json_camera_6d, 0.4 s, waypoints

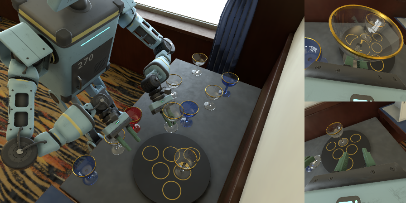R -78 170 861, 64 77 6, -63 57 -52, 44. L 90 99 986, 48 88 -7, -82 42 -39, 12. Base. Camera 920, 0 -67 -74
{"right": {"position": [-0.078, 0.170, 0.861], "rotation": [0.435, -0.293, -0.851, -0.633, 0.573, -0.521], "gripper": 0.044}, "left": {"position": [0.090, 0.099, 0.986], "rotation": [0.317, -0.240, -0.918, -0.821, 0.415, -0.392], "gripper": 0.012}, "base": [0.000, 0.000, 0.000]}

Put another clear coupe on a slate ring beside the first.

{"right": {"position": [-0.077, 0.170, 0.860], "rotation": [0.435, -0.294, -0.851, -0.632, 0.574, -0.521], "gripper": 0.044}, "left": {"position": [0.155, 0.157, 0.942], "rotation": [0.375, -0.270, -0.887, -0.739, 0.490, -0.462], "gripper": 0.008}, "base": [0.000, 0.000, 0.000]}
